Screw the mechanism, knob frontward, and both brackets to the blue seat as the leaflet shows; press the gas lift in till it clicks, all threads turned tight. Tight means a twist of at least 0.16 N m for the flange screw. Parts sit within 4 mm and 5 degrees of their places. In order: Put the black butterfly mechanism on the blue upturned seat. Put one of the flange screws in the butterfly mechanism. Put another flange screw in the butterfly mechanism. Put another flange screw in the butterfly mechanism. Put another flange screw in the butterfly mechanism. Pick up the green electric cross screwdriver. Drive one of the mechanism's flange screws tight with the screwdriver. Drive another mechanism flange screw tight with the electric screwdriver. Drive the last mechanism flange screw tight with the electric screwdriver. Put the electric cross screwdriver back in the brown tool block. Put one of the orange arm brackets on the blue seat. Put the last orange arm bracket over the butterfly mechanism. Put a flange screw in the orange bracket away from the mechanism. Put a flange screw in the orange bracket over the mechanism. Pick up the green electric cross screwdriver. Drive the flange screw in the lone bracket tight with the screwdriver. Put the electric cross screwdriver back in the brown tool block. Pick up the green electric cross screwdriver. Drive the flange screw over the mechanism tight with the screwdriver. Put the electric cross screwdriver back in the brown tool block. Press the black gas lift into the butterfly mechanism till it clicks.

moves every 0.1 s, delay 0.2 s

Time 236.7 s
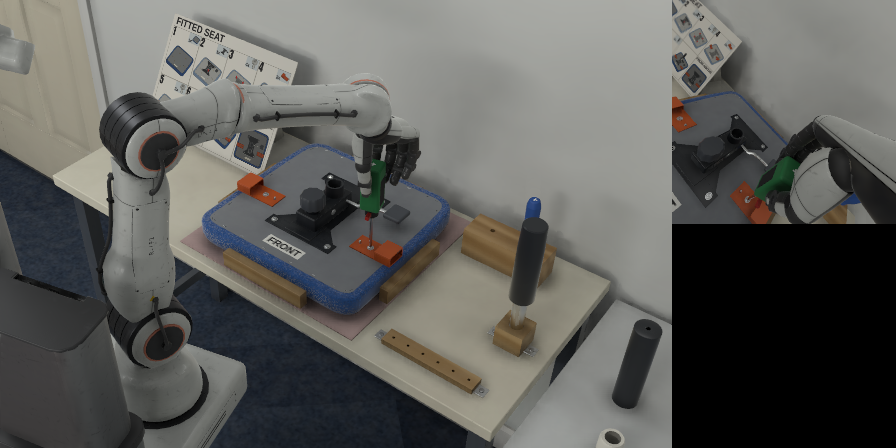C539 R520761604497600499536502593036t524536677i530593679m506593678r482586673l461589655e433672511

hold
hold
R500502499499500501500
hold
R499499499t504535489i498478493m501490496
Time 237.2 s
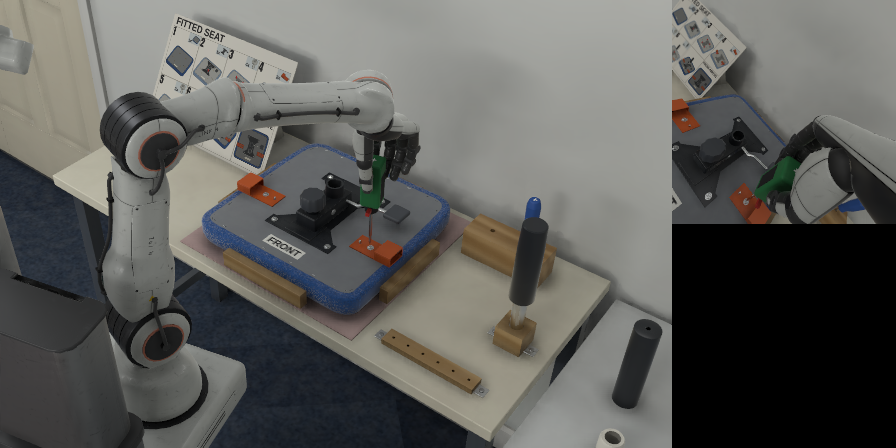C539 R520759604497600500534501594036t522536677i531593679m505594678r482586673l461589655e434672511

hold
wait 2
R499499499
R499499499500499500500t505535489m500490496
hold
hold
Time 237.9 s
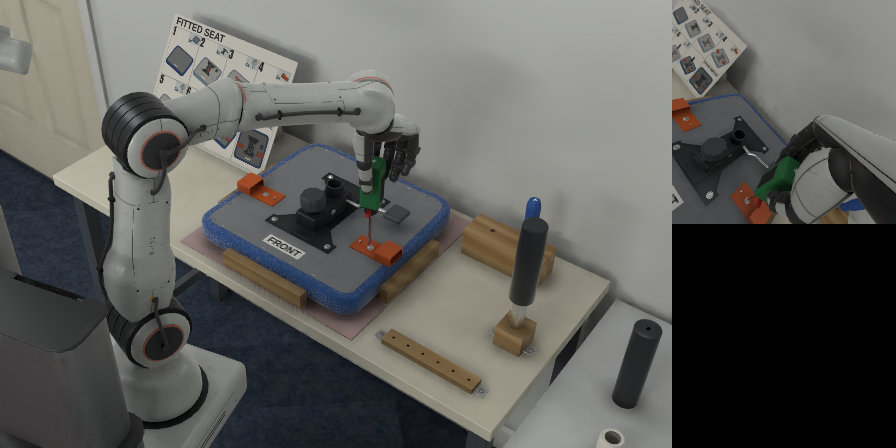C539 R520759603496600500533502594036t522536677i530593679m506594678r482586673l461589655e434672511

R502488499500501500500
R506479500500502500500
R521478503500504499500
R536485507500505500500
R548491509500506500500
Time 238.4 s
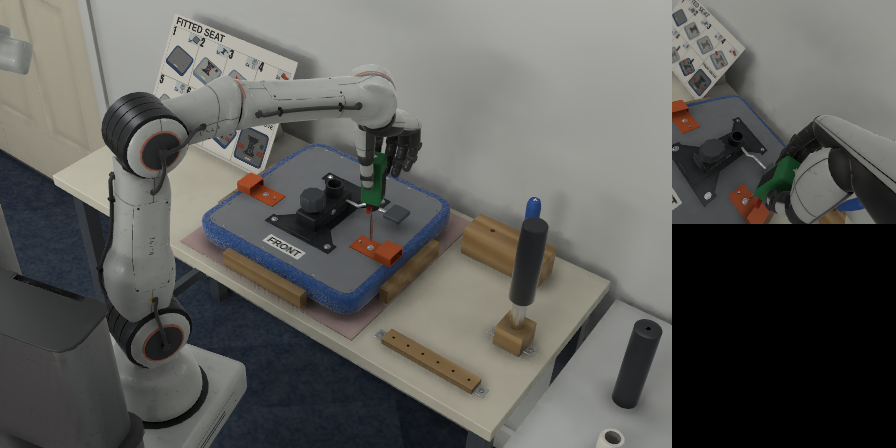C539 R522754604496600500535502594036t523536677i530593679m506594678r482586673l461589655e435673512

R551496509500507499500
R552498509501507499500
R552498509501507499500
R552499509500507498500
R551499510501507498500t505535489
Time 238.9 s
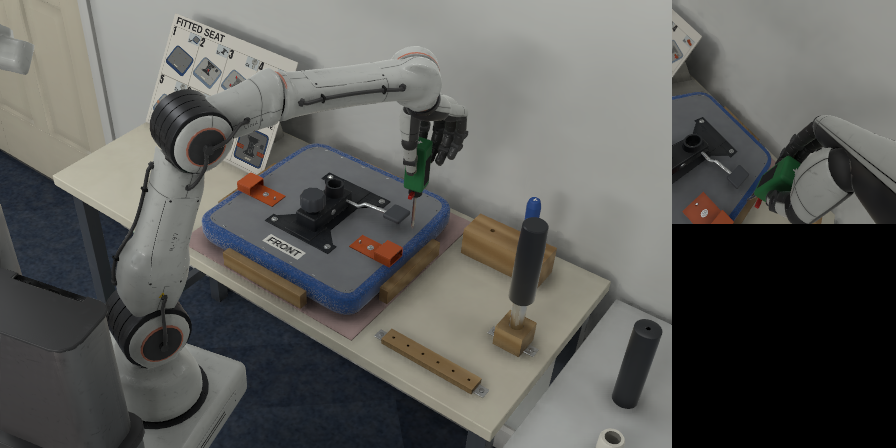C539 R551751610496600500547502588036t523536677i530593679m506594678r482586673l461589655e455679524

R551501509501507498500
R551502509501507498500
R548503509501507498500
R542504508501506497500
R528508505
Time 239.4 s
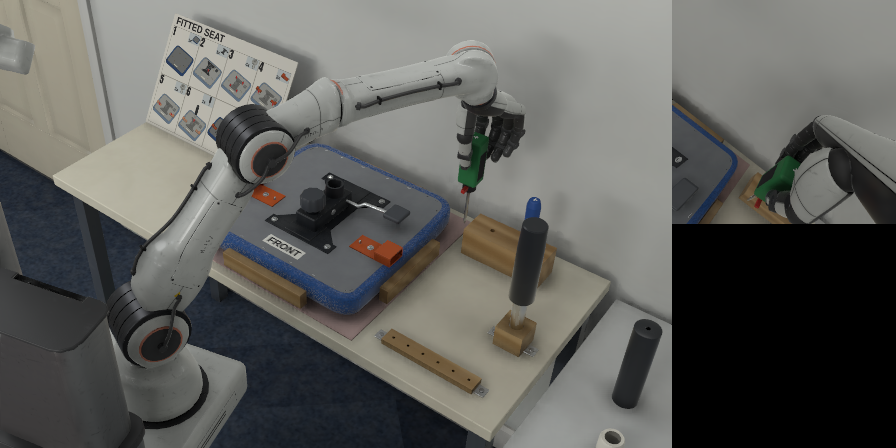C539 R579753616496600500558503581036t524536677i530593679m506593678r482586673l461589655e477696534

R513510503501502498500
R504505501
hold
hold
hold
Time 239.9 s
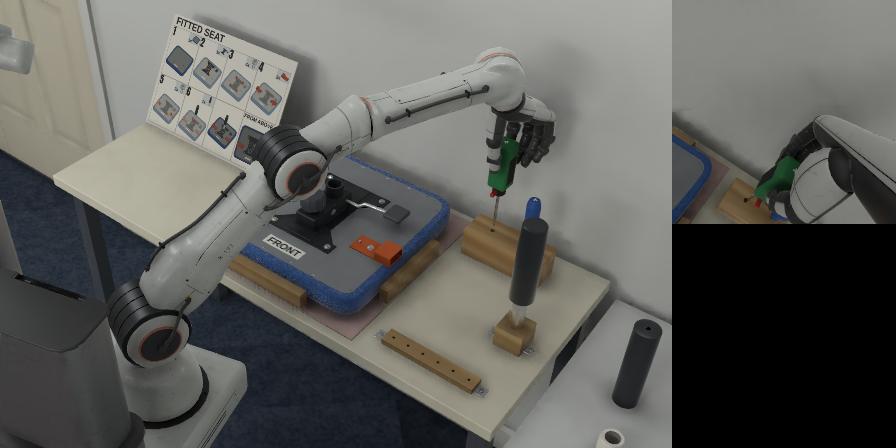C539 R587757618497600501561501579036t524536677i530593679m506593678r482586673l461589655e483702537

hold
hold
hold
R498497500
hold
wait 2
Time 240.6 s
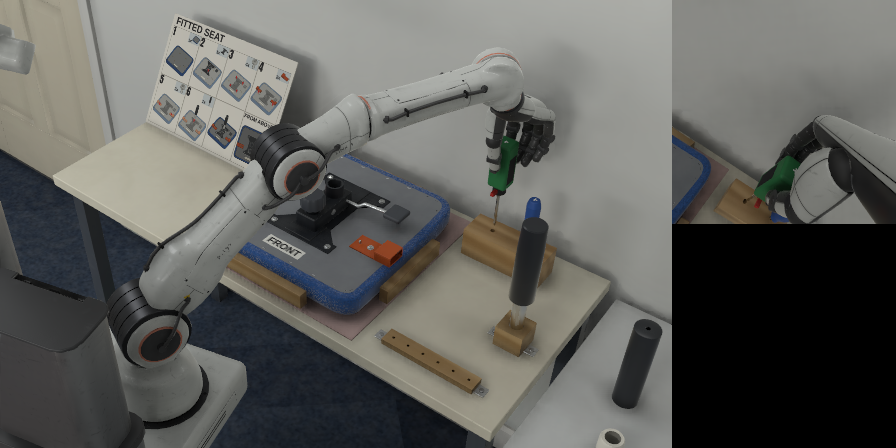C539 R587757618498600501561501579036t524536677i530593679m506593678r482586673l461589655e482702537

R499503499500498500500
R498508499500497500500
R498511499
R498511500
R499514500500500500500
R499518500
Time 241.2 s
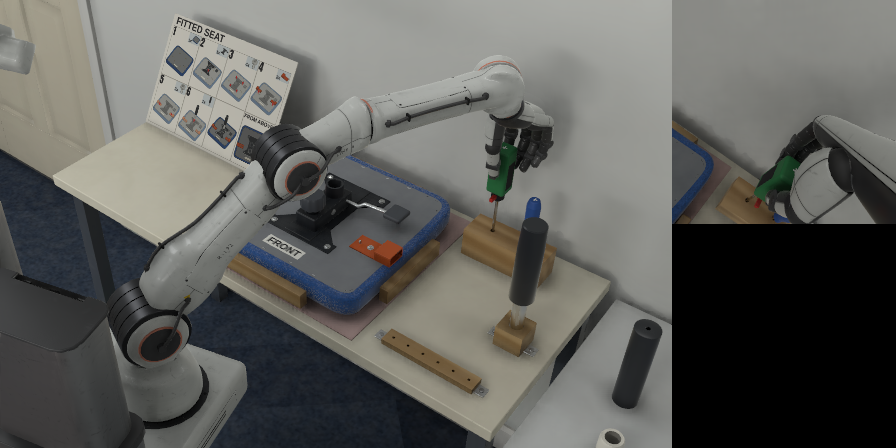C539 R587763618498600501559501581036t524536677i530593679m506593678r482586673l461589655e482702537

R499522500
R498524499
R498519499
R499512499
R499504499
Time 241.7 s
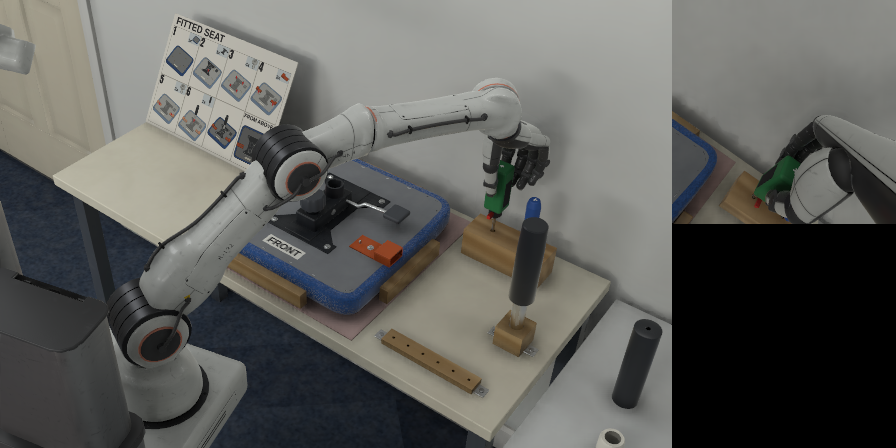C539 R587775618497600500559501581036t524536677i530593679m506593678r482586673l461589655e483703537

hold
hold
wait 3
R498499500t503518496i499488497m500495498
Rt500499500i500499500m500499500
Ri500501500m500501500r500501500l500501500
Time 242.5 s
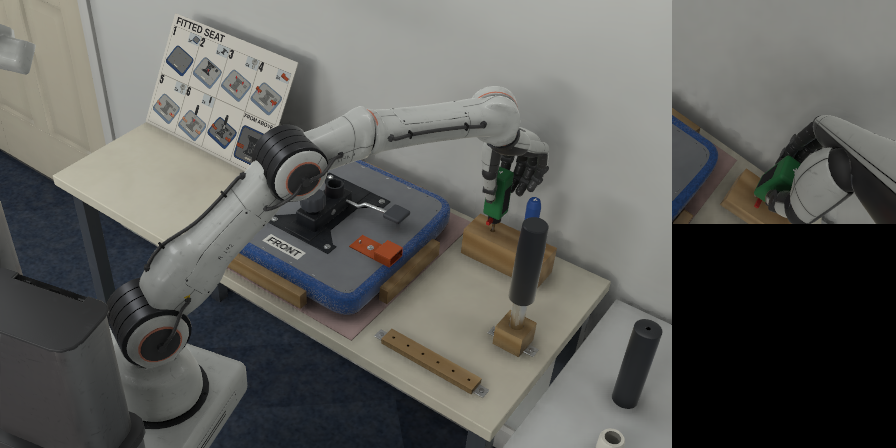C539 R587777618498600501559501581036t524536677i530593679m505593678r482586673l461589655e483703537

Rt499499500i500501500m500502500r500502500l500502500
R499498499t500499500i500502500m500503500r500503500l500503500
Rt500498500i500502500m500503500r500504500l500503500
Rt499494499i500509499m500508500r500512500l500512500
Rt498491500i500512499m500512500r500517500l501516500
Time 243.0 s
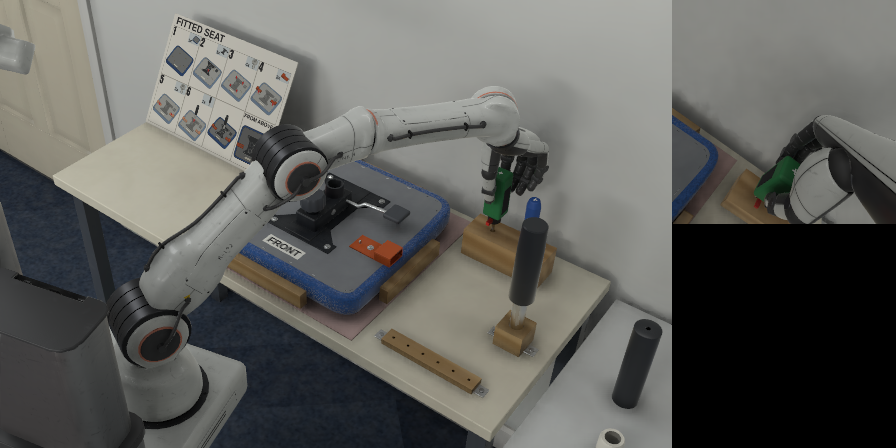C539 R587776618498600501559501581043t524533677i530596679m505597678r482590673l461592655e483703537

Rt498491500i500512499m500512500r500517500l500517500
Rm500506500r500511500l500511500
Rt499498500i500502500
hold
hold
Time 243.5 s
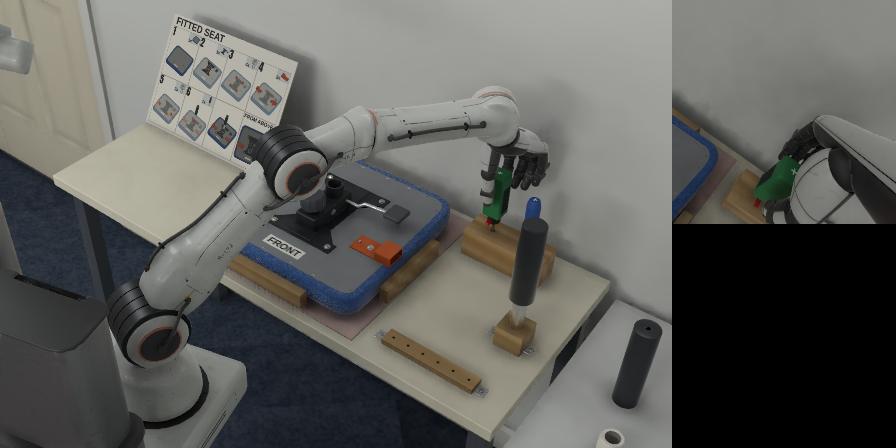C539 R587776618498600501559501581067t521522677i530610678m505610678r482611673l461614656e483703537

hold
R499493500
R499483500
R499473499
R498467499
R498464497
R498462495
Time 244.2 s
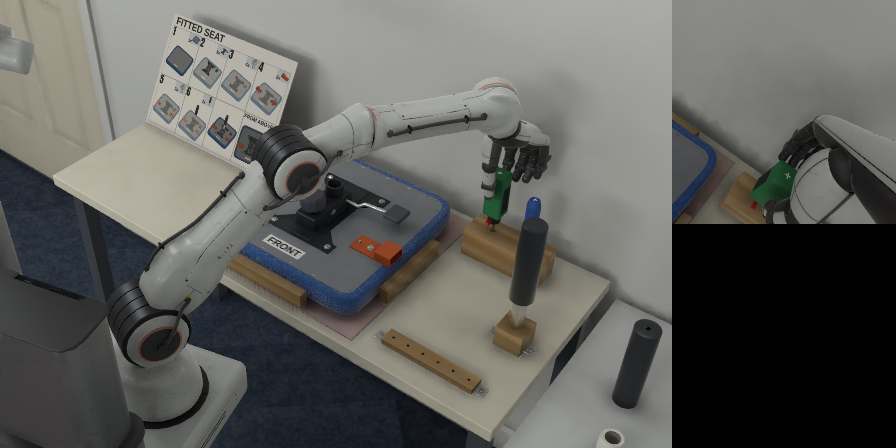C539 R587767618498600501559501581067t521522677i530610678m505610678r482611673l461614656e482702537

R499461486
R500460474
R500460464
R499461460500501500500
R499467456499501500500
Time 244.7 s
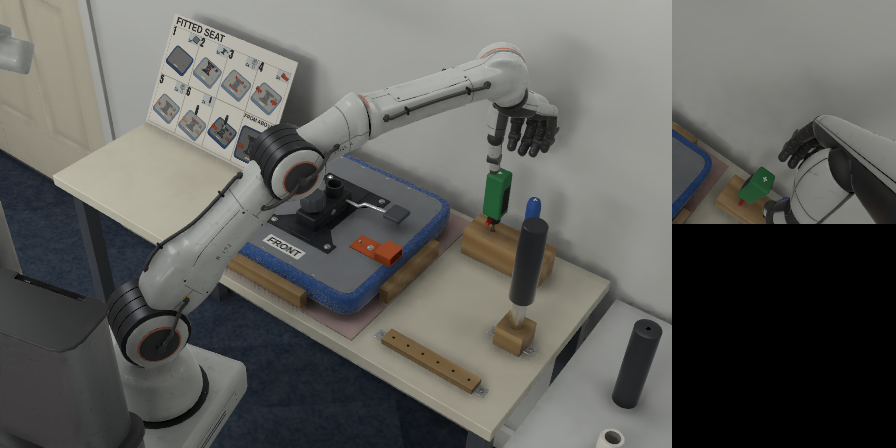C539 R588746608498600501559500581067t521522677i530610678m505610678r482611673l461614656e482699532

R499476452499501500500
R500486448
R500493446
R500499445499500500500
R500502445499501500500
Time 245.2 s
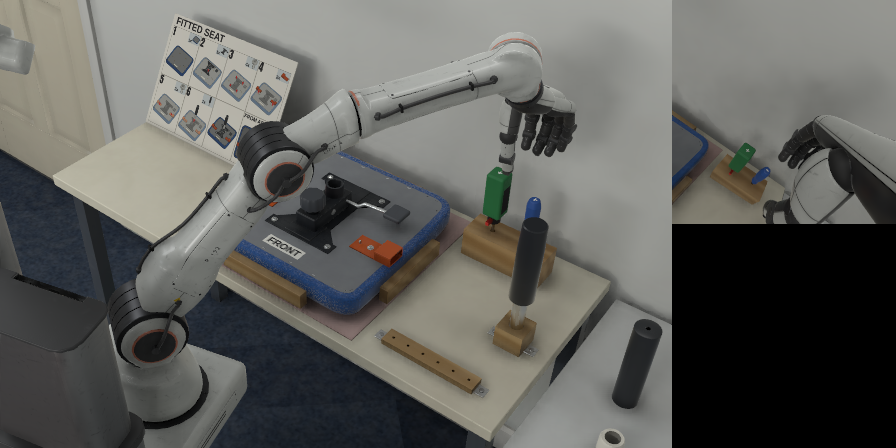C539 R589735582499600501560500580067t521522677i530610678m505610678r482611673l461614656e477691521

R500504447
R500505451
R500506461499500500500
R499508476
R499506488
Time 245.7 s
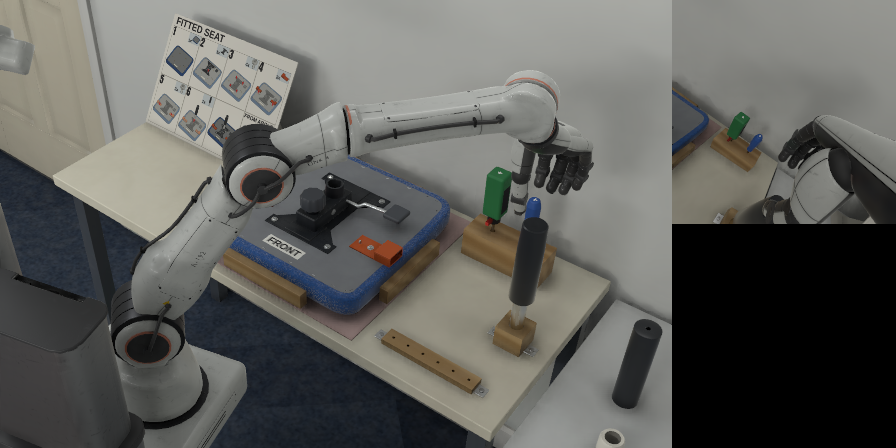C539 R590737557500600501561499579067t521522677i530610678m505610678r482611673l461614656e472686511

R499502496
hold
R498499500
hold
R499504500
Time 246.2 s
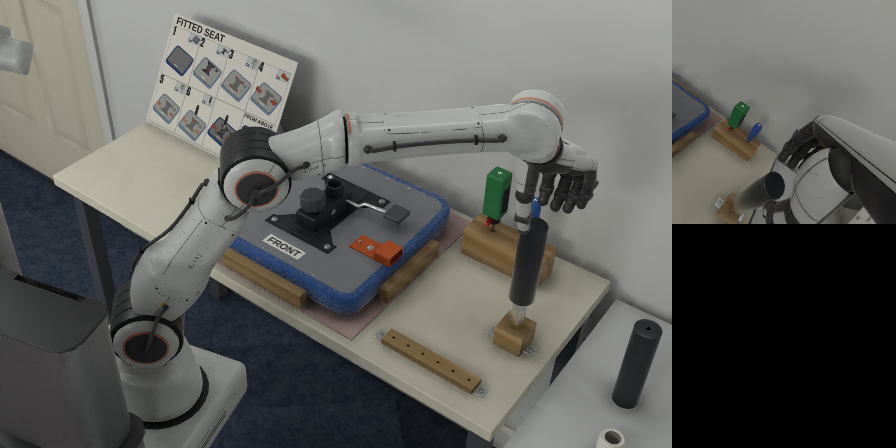C539 R590739552500600500561500579067t521522677i530610678m505610678r482611673l461614656e472686510

R500513499500501500500
R500522499
R499526500
R498529500
R498530500
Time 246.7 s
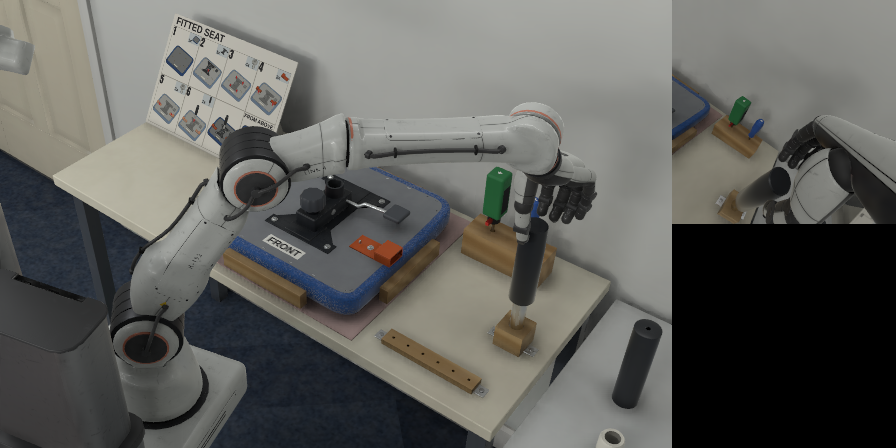C539 R591748552499600500561500579067t521522677i530610678m505610678r482611673l461614656e472686510

R499527500
R499521500
R499513500
hold
hold
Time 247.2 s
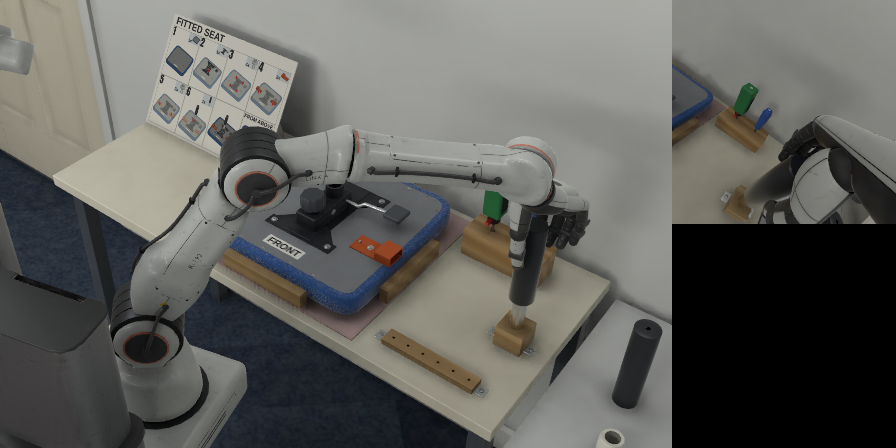C539 R591761552499600500561500579067t521522677i530610678m505610678r482611673l461614656e472686510

hold
hold
Rt500505500i500497500m500496500r500497500l500500499
Rt500507500i500494500m500494500r500495500l500497499
Ri500494500m500494500r500495500l500496500
Rt500505500i500494500m500494500r500494500l500494500
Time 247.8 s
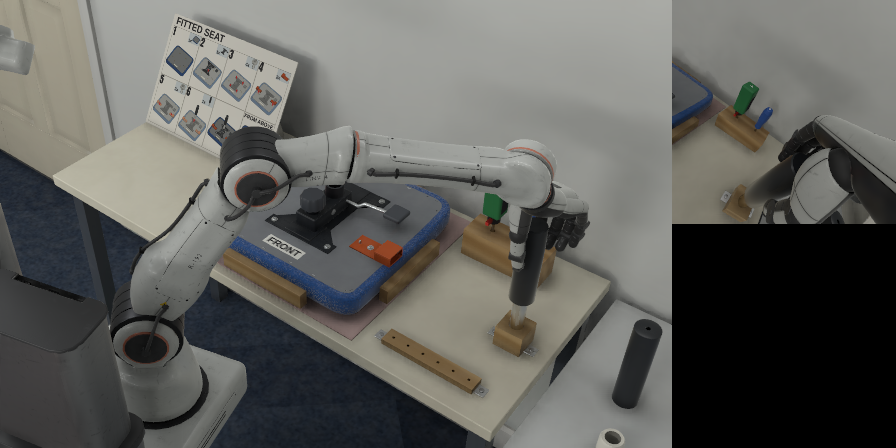C539 R591761552500600500561500579059t521527677i530607678m505606678r482608673l461612655e472686510

Rt500505500i500494500m500494500r500494500l500494500
Ri500494500m500494500r500494500l500495500
Rt500505500i500494500m500494500r500494500l500495500
Rt500501500i500494500m500494500r500494500l500495500
Ri500499500m500494500r500494500l500495500
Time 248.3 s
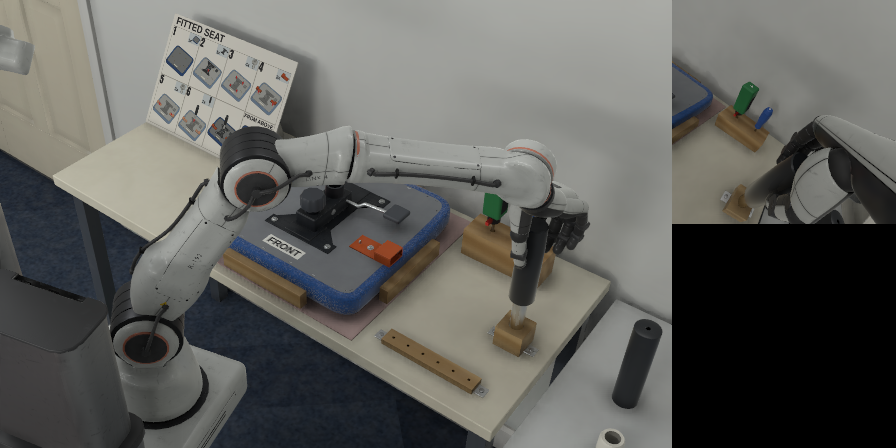C539 R591761552500600500561500579043t522533677i530598678m505597678r482599673l461604655e472686510

Rt500509498i500495499m500498499r500493500l500492500
Rt502524494i499490497m501497498l500493500
Rt502529492i499487496m501495497l500495500
Rt502526493i499486496m500493497
R498493499t502525494i499484496m500491497l500498500
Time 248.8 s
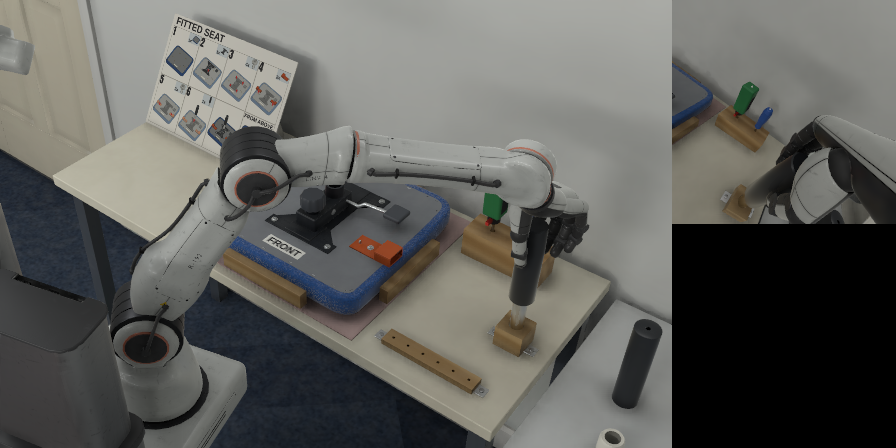C539 R591761552500600500561500579039t522536676i530597678m506596678r482590673l461593655e472686510

R498486499t502526494i499483496l500499500
R499476500t502528493i499482496m501490497
R499469500499500499500t503531491i499480495m501489497
R498464500t503534489i499478493m501488495
R498465500m501488495
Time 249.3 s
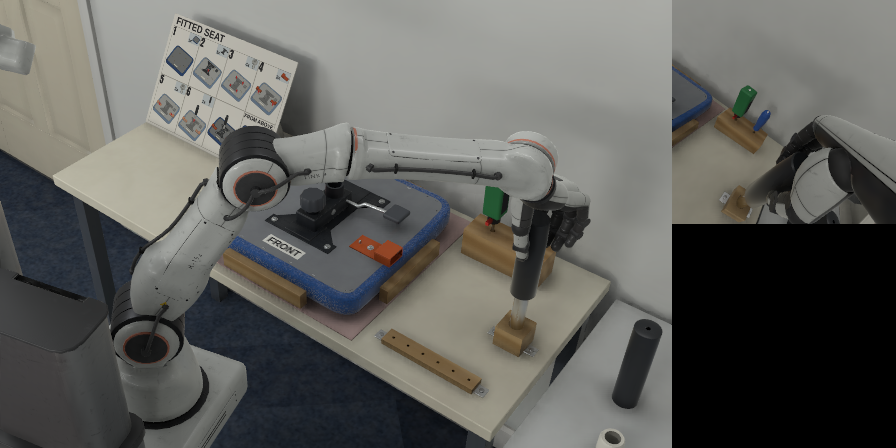C539 R591752552500600500561500579039t522536677i530597679m505596679r482590673l461592655e471685510

R499472500
R499480500
R499489500
hold
R498497500
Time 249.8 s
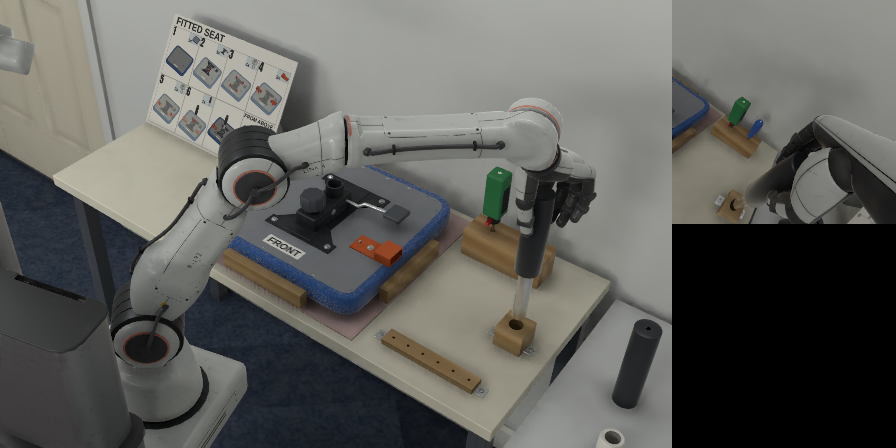C539 R591742552500600499561501579039t522536677i530597678m506596678r482590673l461592655e471686510

hold
hold
hold
R495490503
R490484508
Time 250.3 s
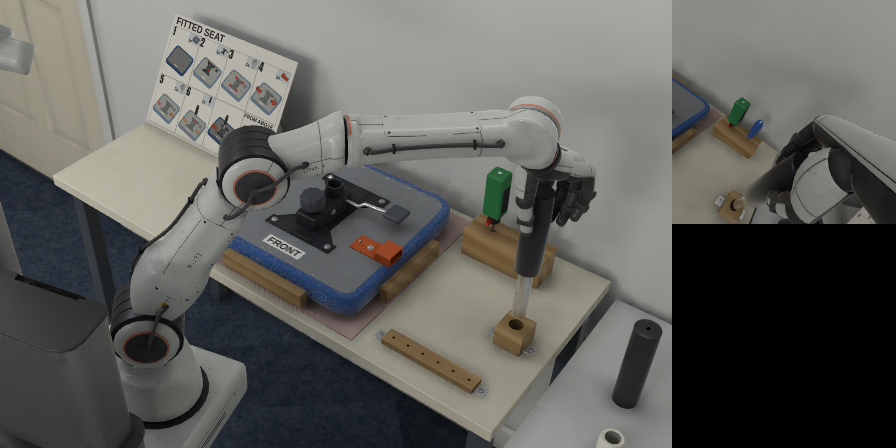C539 R591743552500600499561501579039t522536677i530597678m506596678r482590673l461592655e471685510

R479483519
R470488528
R464490534
R462489536
R462489536
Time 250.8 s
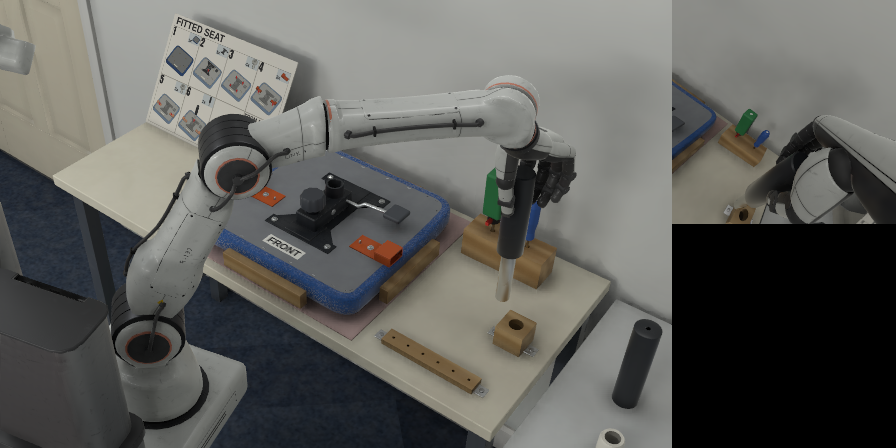C539 R579737563500600499561501579038t522536677i530597678m506596678r482590673l461592655e461680512

R462489536
R461490536501500500500
R461489536
R462489536
R463489536
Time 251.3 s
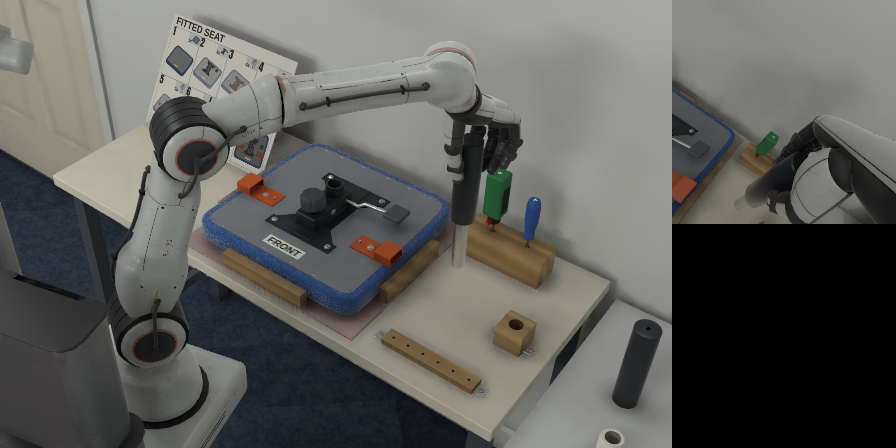C539 R556733585501600499562500579038t522536677i530597678m506596678r482590673l461592655e446675513

R462489537
R462489536501499500500
R462489536
R462489535
R463490535
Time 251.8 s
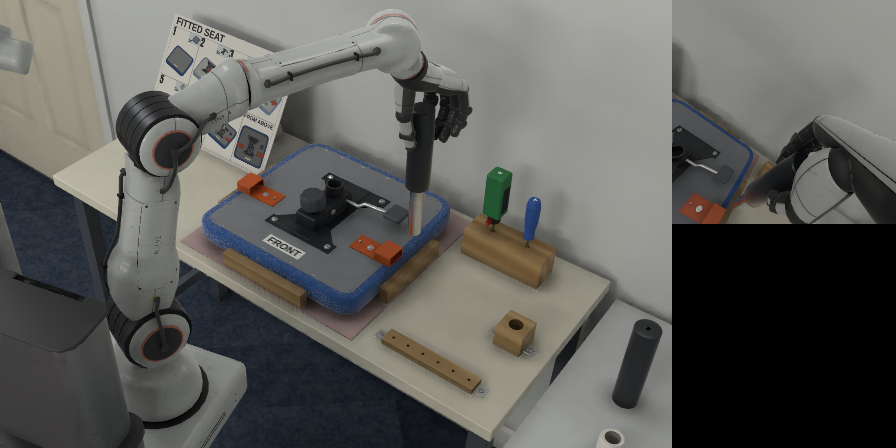C539 R537729603501600499561500579038t522536677i530597678m506596678r482590673l461592655e436673513

R463489535
R463489536
R462489536
R462490535
R463490535
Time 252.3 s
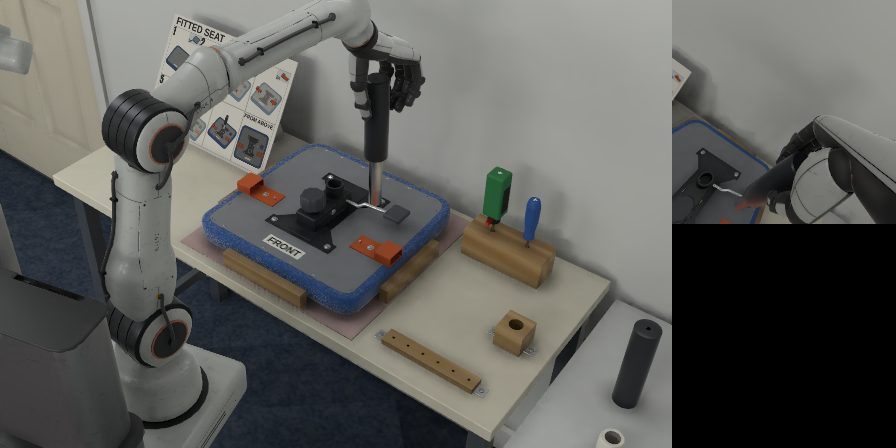C539 R515725625501600499562500579038t522536677i530597678m506596678r482590673l461592655e433673515

R466490533
R471492527
R481500517
R491507507
R498505501
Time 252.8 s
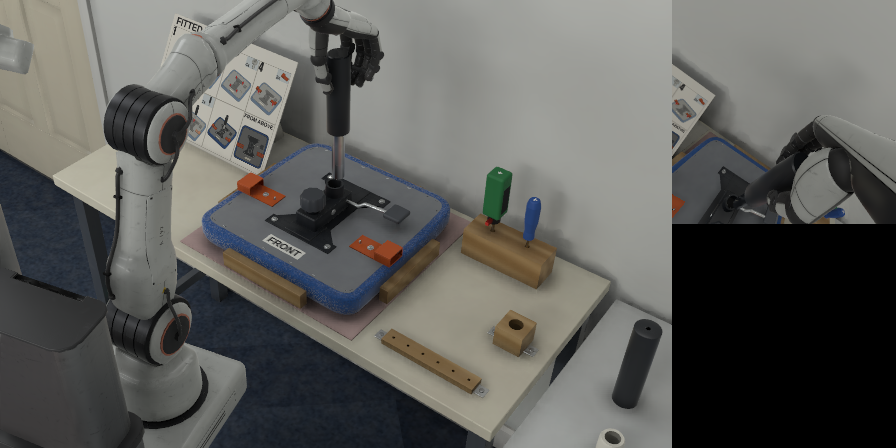C539 R500723639501600499561500579038t522537677i530597678m506596678r482590673l461592655e433673520

R500499499
hold
R500497498501500500500
hold
hold
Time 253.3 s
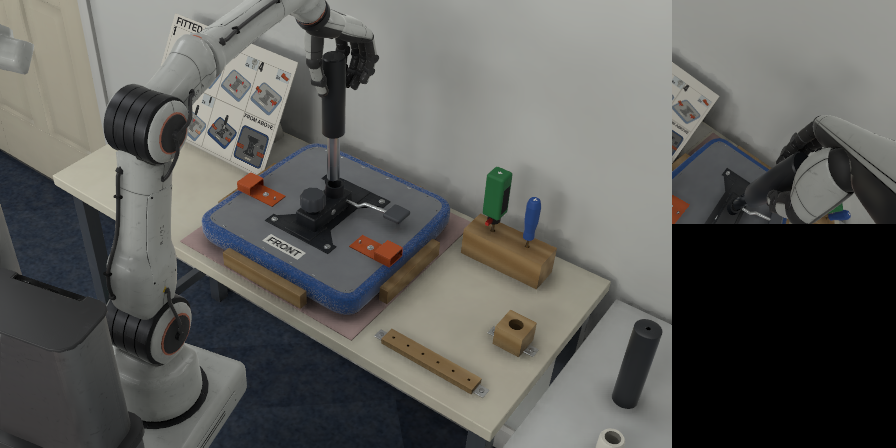C539 R499726639501600500561500579038t522536677i530597678m506596678r482590673l461592655e432673519

hold
hold
hold
R501496498
hold
hold
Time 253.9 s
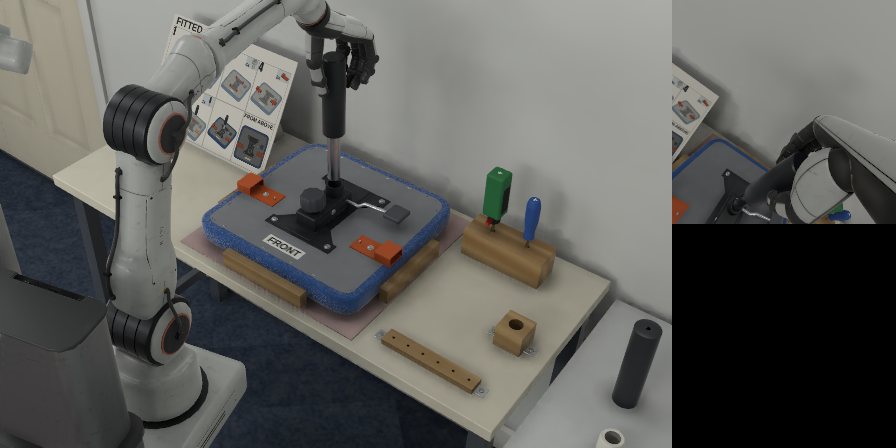C539 R499726639501600500561499579038t522536677i530597678m506596678r482590673l461592655e432673519

hold
R500502499
R501506499500499500500
R501507499
R500506499
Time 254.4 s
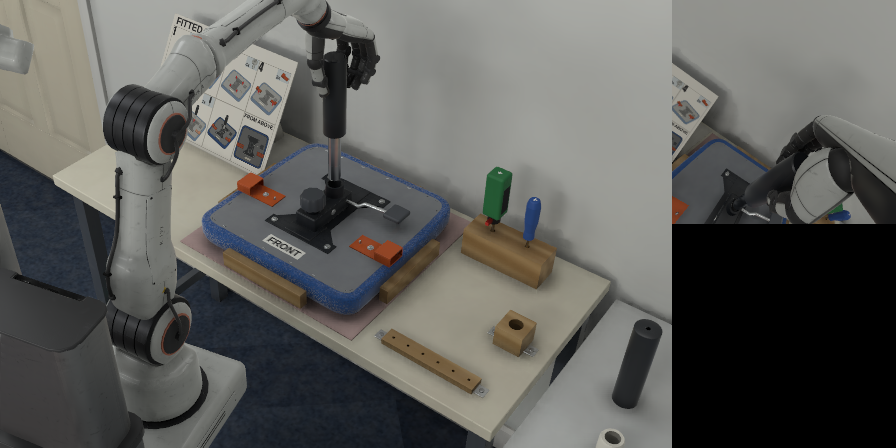C539 R500728639501600500561500579038t522536677i530597678m506596678r482590673l461592655e432673519

R499505499
R499504499
R500501499
hold
hold
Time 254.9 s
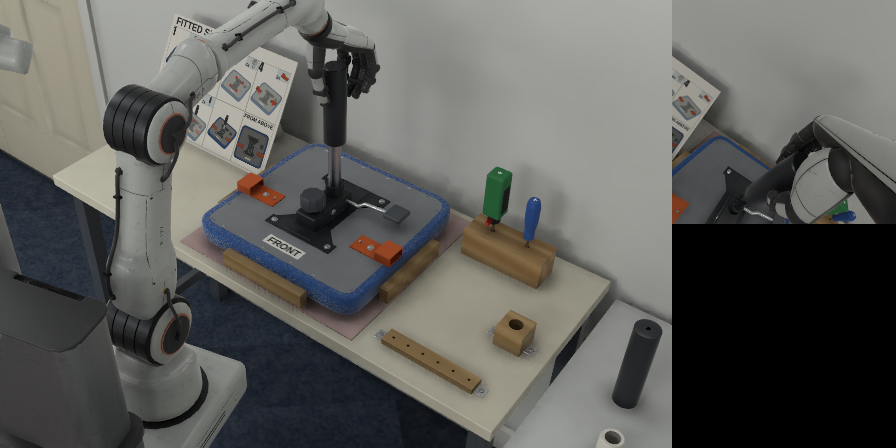C539 R500732639501600500561500580038t522537677i530597678m506596678r482590673l461592655e432673519

hold
R500502498
R500508498
R500510499
R499508499
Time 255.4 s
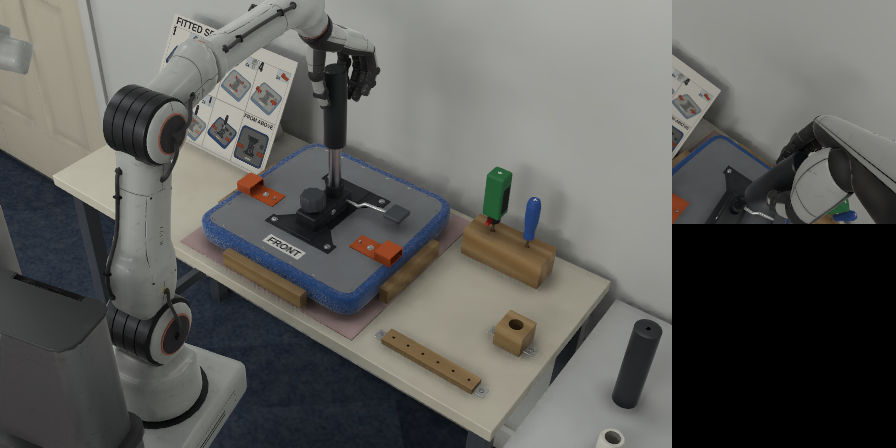C539 R500735639501600500561500580038t522537677i530597678m506596678r482590673l461592655e432673519

R499506499
R500509499t503532490m500487496
R500513499
R500515499
R499516499t503534489i499479494m501489496
